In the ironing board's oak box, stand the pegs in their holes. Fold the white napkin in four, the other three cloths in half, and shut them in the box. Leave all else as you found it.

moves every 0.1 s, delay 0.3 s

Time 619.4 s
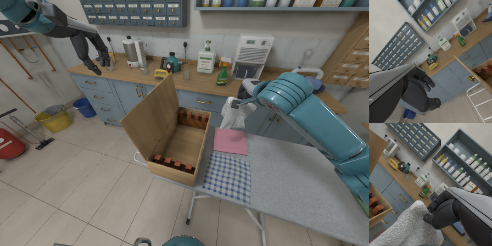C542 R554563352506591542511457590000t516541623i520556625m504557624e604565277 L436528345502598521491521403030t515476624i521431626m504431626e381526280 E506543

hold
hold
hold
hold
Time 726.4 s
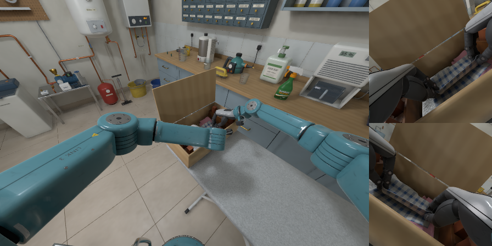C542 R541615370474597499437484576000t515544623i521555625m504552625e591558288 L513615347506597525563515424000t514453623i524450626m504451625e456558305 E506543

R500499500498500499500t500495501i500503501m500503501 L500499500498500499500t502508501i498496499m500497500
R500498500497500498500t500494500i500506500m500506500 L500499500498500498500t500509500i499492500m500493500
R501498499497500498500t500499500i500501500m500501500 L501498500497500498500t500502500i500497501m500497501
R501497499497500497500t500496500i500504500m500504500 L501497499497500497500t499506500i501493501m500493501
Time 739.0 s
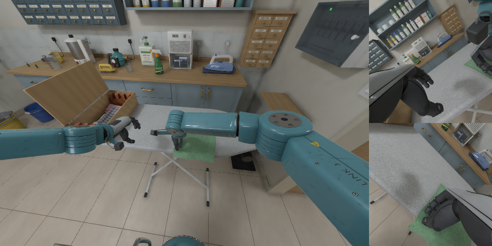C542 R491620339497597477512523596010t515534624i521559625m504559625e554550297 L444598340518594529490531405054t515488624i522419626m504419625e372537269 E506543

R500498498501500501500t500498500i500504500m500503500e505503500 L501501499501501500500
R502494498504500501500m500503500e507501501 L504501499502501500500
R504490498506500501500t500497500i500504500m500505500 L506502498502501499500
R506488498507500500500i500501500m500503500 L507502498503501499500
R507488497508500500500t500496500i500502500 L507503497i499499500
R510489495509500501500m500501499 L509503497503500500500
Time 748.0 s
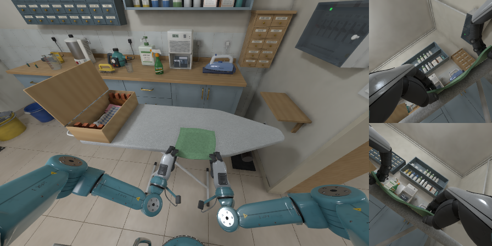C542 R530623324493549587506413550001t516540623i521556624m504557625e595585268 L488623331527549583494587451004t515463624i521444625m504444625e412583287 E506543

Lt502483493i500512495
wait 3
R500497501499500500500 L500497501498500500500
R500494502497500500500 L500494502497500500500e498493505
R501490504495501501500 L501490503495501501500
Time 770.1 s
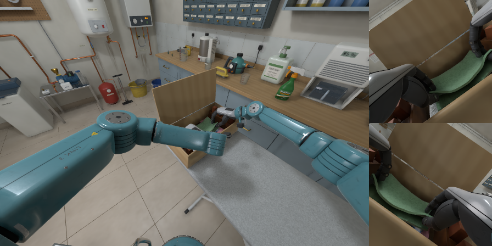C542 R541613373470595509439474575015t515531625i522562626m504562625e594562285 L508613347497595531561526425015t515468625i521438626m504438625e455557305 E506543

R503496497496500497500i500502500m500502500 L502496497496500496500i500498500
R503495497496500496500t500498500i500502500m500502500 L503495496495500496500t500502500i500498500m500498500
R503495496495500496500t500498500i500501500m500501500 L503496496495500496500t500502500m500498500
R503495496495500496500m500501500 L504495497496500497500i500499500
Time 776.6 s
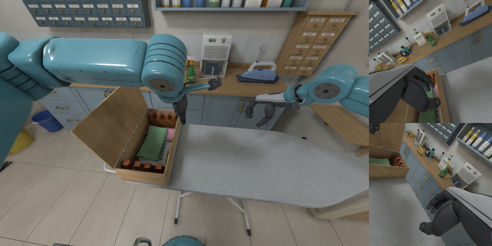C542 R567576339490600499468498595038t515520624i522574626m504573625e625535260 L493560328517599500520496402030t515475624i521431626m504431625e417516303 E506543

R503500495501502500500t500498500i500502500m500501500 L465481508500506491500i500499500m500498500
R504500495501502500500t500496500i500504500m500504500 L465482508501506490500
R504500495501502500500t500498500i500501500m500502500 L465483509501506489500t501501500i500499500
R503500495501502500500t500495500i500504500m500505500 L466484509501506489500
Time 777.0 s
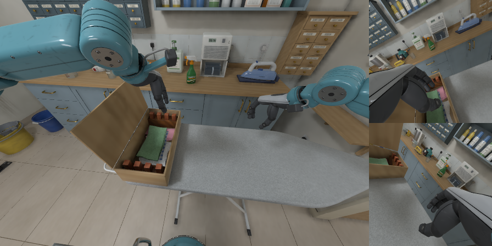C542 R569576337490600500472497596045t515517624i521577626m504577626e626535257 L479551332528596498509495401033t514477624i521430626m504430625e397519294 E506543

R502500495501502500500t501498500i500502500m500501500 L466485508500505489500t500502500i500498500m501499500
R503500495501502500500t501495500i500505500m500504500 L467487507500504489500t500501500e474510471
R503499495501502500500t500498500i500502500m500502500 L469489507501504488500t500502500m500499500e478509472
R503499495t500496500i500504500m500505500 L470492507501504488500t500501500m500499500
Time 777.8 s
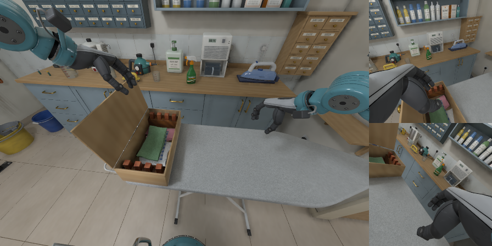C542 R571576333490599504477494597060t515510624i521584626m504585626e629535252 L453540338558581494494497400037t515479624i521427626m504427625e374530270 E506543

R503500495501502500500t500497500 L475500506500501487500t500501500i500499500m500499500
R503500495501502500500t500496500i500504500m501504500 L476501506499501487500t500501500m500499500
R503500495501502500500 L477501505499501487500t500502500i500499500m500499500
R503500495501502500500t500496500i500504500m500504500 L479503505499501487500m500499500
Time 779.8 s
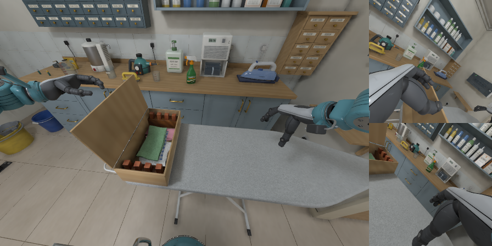C542 R577575324492599511490488599095t515492624i521602626m504601626e633536240 L420548347598515489489500401045t515483624i521423626m504423625e368546256 E506543

R503500495500502500500 L498520503498500488500e510532503
R503500496500502500500m500501500 L499519502498500489500e510528502
R502500497t501499500i500501500m500501500 L500514501499500492500e509522502
R501499498501501500500 L500509501500500495500
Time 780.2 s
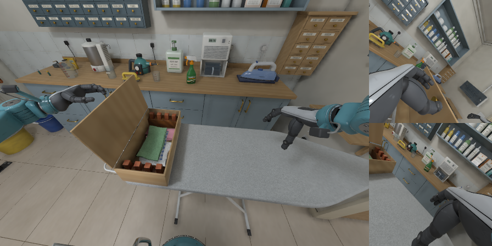C542 R579575322492599513493487599096t515489623i521605624m504605625e633536238 L418556348599496489489500401045t515483624i521423626m504423625e371560258 E506543

hold
hold
hold
L502500500
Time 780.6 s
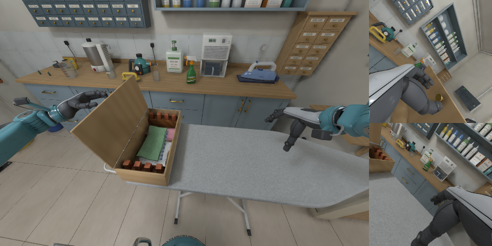C542 R579575322492599514495486599096t515488623i521605624m504606626e634536237 L418560348599488489489500401045t515483624i521423626m504423625e374566258 E506543

L505500500m500501500e502505499
L508500499e502507498
L511500498t501499500i500502500e502507497
R500500500 L513500498i500501500m500501500e502506497
L514500499t500498500i500502500m500502500e503506498
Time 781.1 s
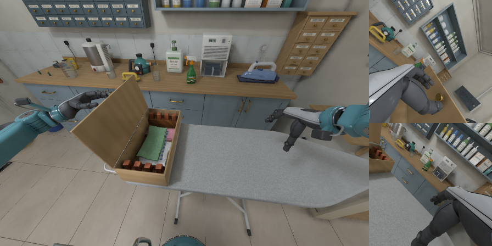C542 R579575321492599514495486599096t515488623i521605625m504606626e634536237 L420560348599488489489500401045t515483624i521423626m504423625e375568258 E506543

L514500499t500496500i500504500e503507498
L512499499t500499500i500501500e503507498
L509500499e503506499
L506501499e503505499
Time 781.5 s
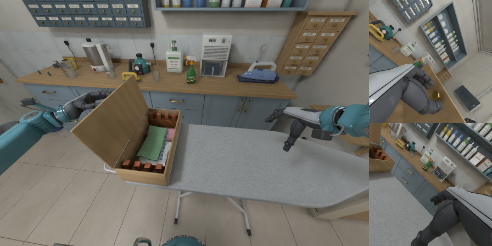C542 R579575322492599514495486599096t515488623i521605625m504606626e634536237 L424560348599488489489500401043t515482624i521425626m504425625e375570257 E506543

Le502503499
L501500500
hold
Lt500498500i500504500m500503500
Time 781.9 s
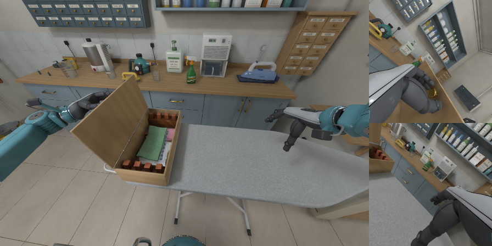C542 R579575322492599514495486599096t515488623i521605625m504606626e634536237 L429560347599488489489500401041t515481624i521426626m504426625e377573257 E506543

Lt500492500i500506500m500505500
Lt500490500i500507500m500505500
Lt500496500i500507500m500505500
Lt500497500m500505500
Lt500498499i500504499m500502499
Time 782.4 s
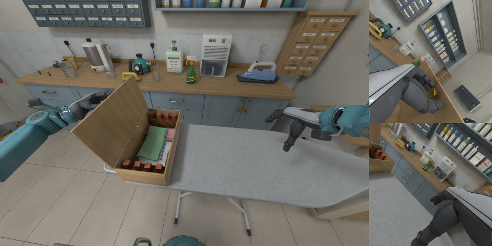C542 R579575322492599513495486599096t515488623i521605625m504606626e634536237 L429560347599488489489500401036t515479624i521429626m504428625e377573257 E506543

Lt501486496i499510497m500504498
Lt500499500i500501500m500501500
Lt501493498i500507498m500503499
Lt501485496i499512496m500505499
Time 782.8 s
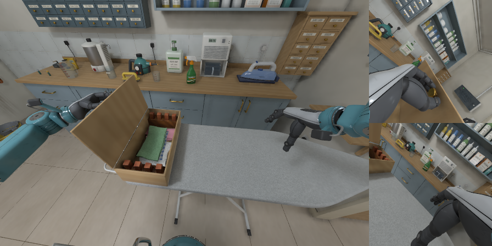C542 R579575322492599514495486599096t515488623i521605625m504606626e634536237 L429560347599488489489500401022t515472624i521437625m504434625e377573257 E506543

Lt502477491i499517493m500508497
Lt503474489i499519492m500508497
Lt503473488i499519492m500508497
Lt503472488i498520492m501509497
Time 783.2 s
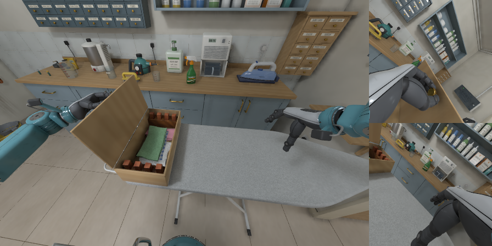C542 R579575322492599514495486599096t515488623i521605625m504606626e634536237 L429559347599488488488500401013t516467623i521440624m504438624e377573257 E506543

hold
Lt504472487m501509496
Lm500510496
hold
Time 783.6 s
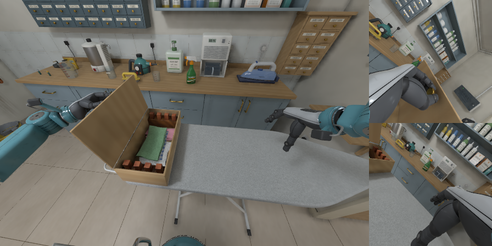C542 R579575322492599514495486599096t515488623i521605625m504606626e634536237 L429559347599487489489501401009t514465622i519443624m504439624e377573257 E506543

L500502500499500502500
L502500500499500504500e498498498
L505498500499500505500e498498499
L509498499500500507500e498497500
L513497498501500509500e498496500
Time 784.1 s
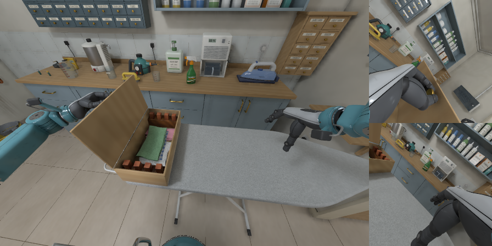C542 R579575322492599514495486599096t515488623i521605625m504606626e634536237 L429558347599488489489501401009t513465623i517443623m504440625e377572257 E506543

L515497498501500510500e498495501
L517497498501500511500e496490502
L519498498501500513500e494485502
L521499498501500514500
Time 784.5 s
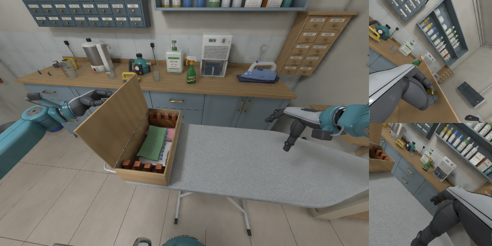C542 R579575322492599514495486599096t515488623i521605625m504606626e634536237 L434557347599499489489501401009t513465623i517443623m504440625e376571257 E506543

L522500498501500514500
L521501498501500514500
L521503498501500514500
L521504498501500514500
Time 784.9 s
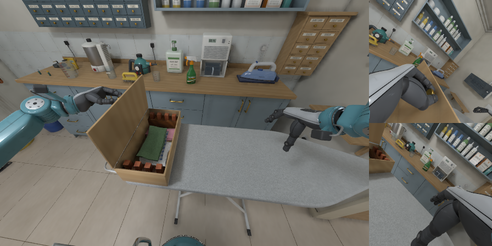C542 R579575322492599514495486599096t515488623i521605625m504606626e634536237 L442557346598518489488501401009t513465623i517443623m504440625e374564259 E506543

L521505498501500514500
L521507498501500514500t506471487m501510495
L521508498501499513500
L520509498501499513500
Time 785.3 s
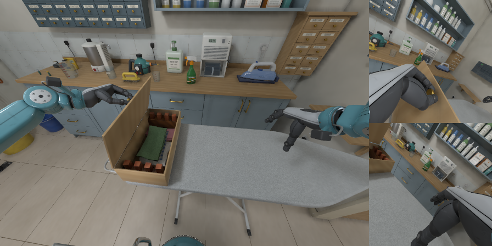C542 R579575322492599514495486599096t515488623i521605625m504606626e634536237 L451558345592537489488501401009t513466623i517443623m504440625e373558263 E506543

L519510499501500514500
L518511499501500514500
L518512499501499514500
L517513499501499514500
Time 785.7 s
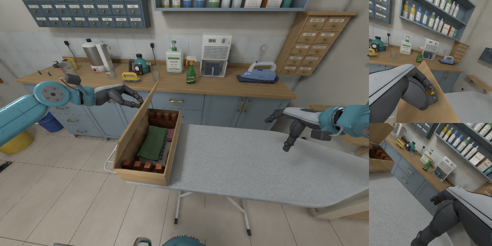C542 R579575322492599514495486599096t515488623i521605625m504606626e634536237 L458561344584553491489501401009t513465623i517443624m504440625e374557267 E506543

L517514499501499514500
L516515499501499514500
L515516500501499514500
L514516500501499514500
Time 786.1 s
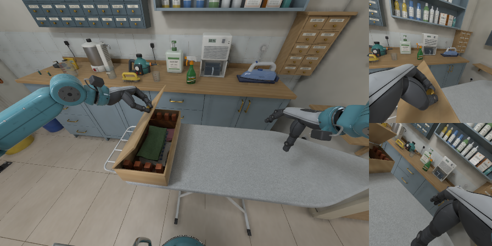C542 R579575322492599514495486599096t515488623i521605625m504606626e634536237 L467566343570571492488501401009t513466623i517443624m504440624e380558276 E506543

L513517500501499514500
L511517500501499513500
L510517500501499513500
L508516500501499512500
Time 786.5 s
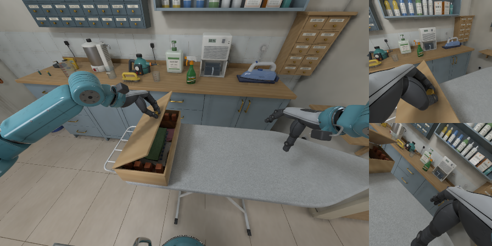C542 R579575322492599514495486599096t515488623i521605625m504606626e634536237 L473572342556582494488500401009t513466623i517443624m504440624e385559282 E506543

L507515500501499511500
L505513501501499509500
L503511501501499508500
L501508501500499506500
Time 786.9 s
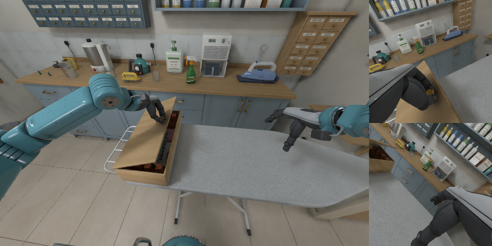C542 R579575322492599514495486599096t515488623i521605625m504606626e633536237 L478579342539592496488500401009t513466623i517443624m504440624e394560290 E506543

L500505501
L499503501500500502500m501510494
L498502501500500501500
hold
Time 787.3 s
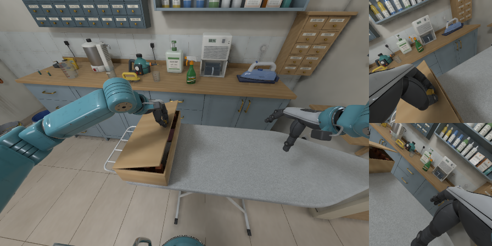C542 R579575322492599514495486599096t515488623i521605625m504606626e634536237 L480583342530595497488500401009t513466623i517443624m504440624e397560292 E506543

hold
L499502501500499502500
L501504500500499503500
L503507500500499505500
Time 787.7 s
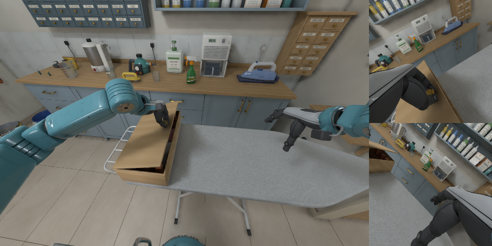C542 R579575322492599514495486599096t515488623i521605625m504606626e634536237 L480583342528596497488500401009t514466623i517443624m504440624e398560293 E506543

L503509500501499507500
L504511500501500508500
L504511500501500508500e510498507
L503511500501500507500
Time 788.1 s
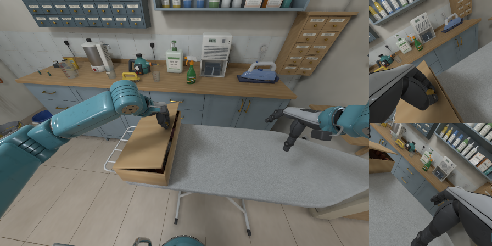C542 R579575322492599514495486599096t515488623i521605625m504606626e634536237 L481586341522598498489500401009t514466623i517443624m504440624e401561295 E506543

L503510500501500507500
L502509500501499506500
L502508500501499506500
L502507500500500505500
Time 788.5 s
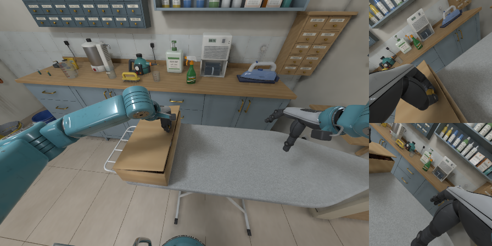C542 R579575322492599514495486599096t515488623i521605625m504606626e634536237 L482590341513599498488500401009t514466623i517443624m504440624e404560297 E506543

L501506500500500504500
L501505500501500503500
L501505500501500503500
L500503500500500502500t503471487m500511494
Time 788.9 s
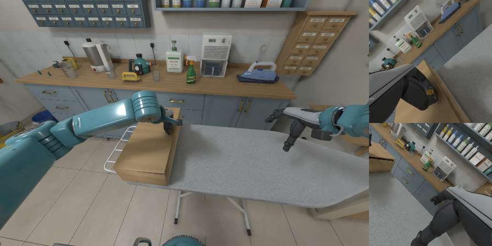C542 R579575322492599514495486599096t515488623i521605625m504606626e634536237 L483593341505600499489500401009t514466623i517444624m504440624e408561298 E506543

L500502500500500502500
hold
hold
hold
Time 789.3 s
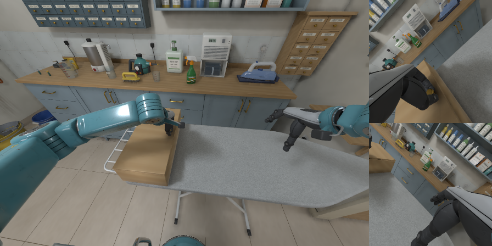C542 R579575322492599514495486599096t515488623i521605625m504606626e634536237 L483595341500600499488499401009t515465623i517444624m503440624e410561299 E506543

L499501500i503519492m501510495
hold
L499501500
L499501500
hold
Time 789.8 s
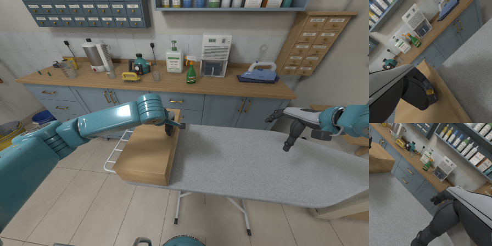C542 R579575322492599514495486599096t515488623i521605625m504606626e634536237 L483596341500600500488500401009t514466623i517443624m503440624e410561299 E506543

hold
Lt501485495i502511496m501505498
Lt500499500i500501500m500501500
Lt500501500i500499500m500499500
Lt500502500i499498500m500498500
Lt500502500i499498500m500498500
Lt500503500i499497500m500497500
Lt500510501i500488501m500490500
Lt501519501i500479501m500482501
Lt501520501i503477501m501486501
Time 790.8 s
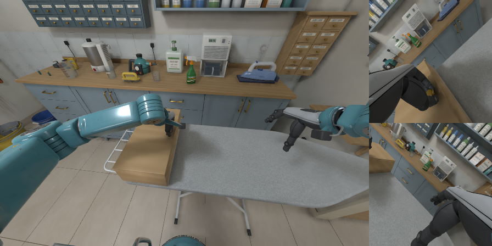C542 R579575322492599514495486599096t515488623i521605625m504606626e634536237 L483596341500600500488500401013t514468623i517442624m503438624e410561299 E506543

Lt501517500i504481500m501494501
Lt500504500i504487499m501498500
Lt500497501i505494500m501499501
L501502499t500494501i502505501m501498501
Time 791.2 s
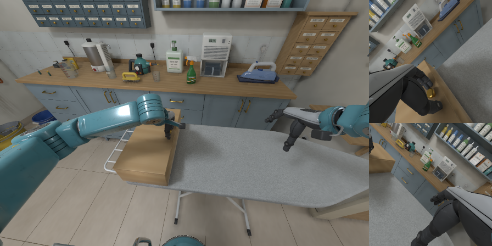C542 R579575322492599514495486599096t515488623i521605625m504606626e634536237 L483596341500600500489500401049t515486624i518421625m503423625e410561299 E506543

Lt500494500i500505501m501500501
Lt501480497i498514500m500505499
Lt502468492i498520497m500511497
Lt502468491i499521496m500511497
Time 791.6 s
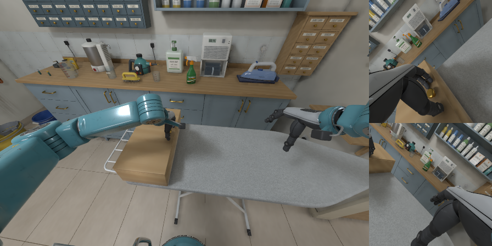C542 R579575322492599514495486599096t515488623i521605625m504606626e634536237 L483595341500600500489500401053t515487625i523416625m504423625e410561299 E506543

L500501499t501483494i500513497m500505498
L499496501t500501500i500498501m500497501
L499489502t498517504i500488503m500491503
L498483501t498527505i500480504m500485503
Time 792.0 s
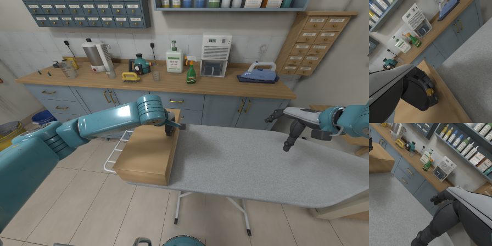C542 R579575322492599514495486599096t515488623i521605625m504606626e634536237 L483596341500600500488500401011t517461620i521438622m504433622e410562299 E506543

L496480499501500499500t498518503i500491502m500495501
L494479498t500513501i500492501m500494501
L491481496501501499500t500502500i500500499m500501500
L488483495501501499500t500505500i500494500m500495500
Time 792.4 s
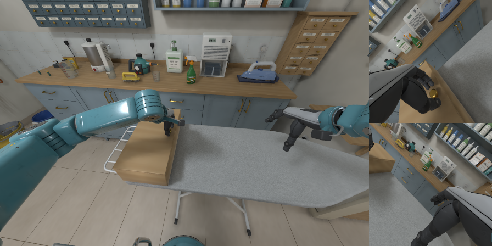C542 R579575322492599514495486599096t515488623i521605625m504606626e634536237 L482590341500600501489501401048t515484625i521422626m504421625e409559300 E506543

L486485493501501499500t500502500i500498500m500498500
L485485492502501498500t500507500i500492500m500492500
L483486492502501498500t500503500i500497500m500496500e480491491
L482486492502501498500t500508500i500492500m500492500
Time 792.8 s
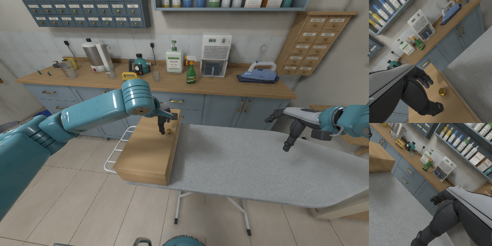C542 R579575322492599514495486599096t515488623i521605625m504606626e634536237 L478583339502600502488502401055t515488625i521418625m504419625e406557299 E506543

L482487491502501498500t500504500i500497500m500497500
L482487491502501498500t500508500i500492500m500492500
L482487492502501498500t500504500i500496500m500496500
L483487493502501498500t500509500i500492500m500491500
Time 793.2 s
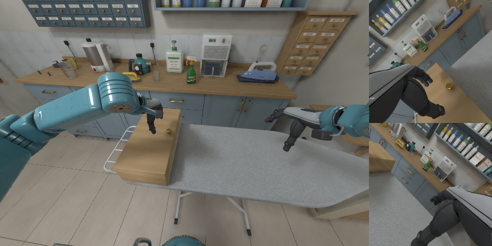C542 R579575321492599514495486599096t515488623i521605625m504606626e634536236 L470576335505600506486506401070t515495625i521411626m504411626e396553293 E506543

L486489493t500505500i500496500m500495500
L490493495501501499500t500508499i500494500m500491500
L495496498t500508498i500492499m500491500
Li500492498
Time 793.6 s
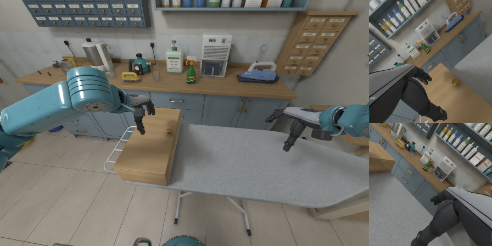C542 R579575322492599514495486599096t515488623i521605625m504606626e634536237 L464572332508599508485510402084t515503625i521404626m504404626e390551289 E506543

hold
L500500500
hold
hold
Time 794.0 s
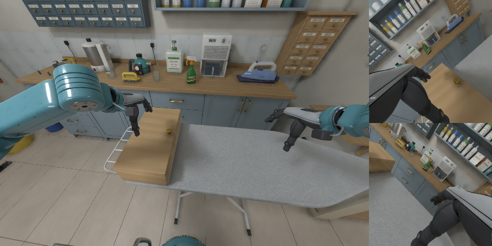C542 R579575321492599514495486599096t515488623i521605625m504606626e634536237 L462570331509599509484510402096t515511623i521395624m504394626e387550286 E506543

hold
hold
hold
hold
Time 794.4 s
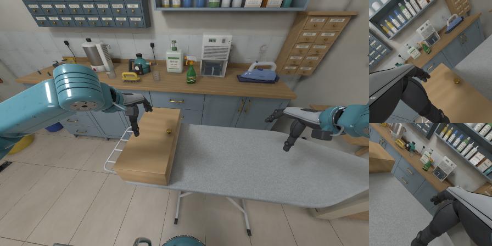C542 R579575321492599514495486599096t515488623i521605625m504606626e634536237 L462570331508599509484510402096t515512623i521394624m504394626e387550286 E506543

hold
hold
hold
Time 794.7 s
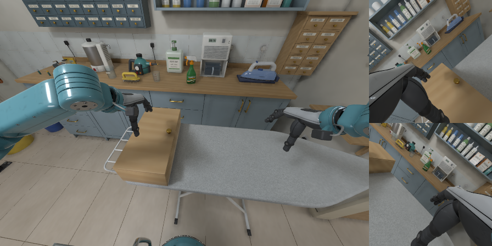C542 R579575321492599514495486599096t515488623i521605625m504606626e634536237 L462570331508599509485510402096t515512623i521394624m504394626e387550286 E506543

hold
hold
hold
hold
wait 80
done
